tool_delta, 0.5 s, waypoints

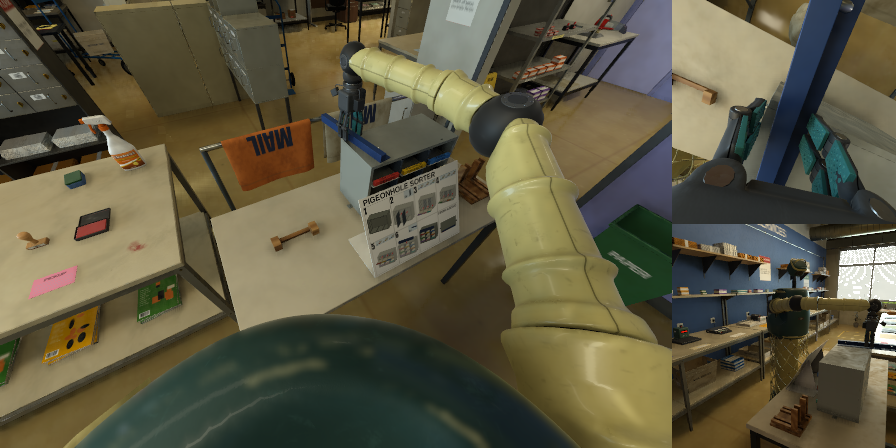R 53 461 816, 0 100 -2, 80 2 60, 56. Base. Head 8 51. Camera 767, 0 78 62, 100 0 0

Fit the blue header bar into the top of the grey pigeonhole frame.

R554491496456501501500 B500500500 E501500
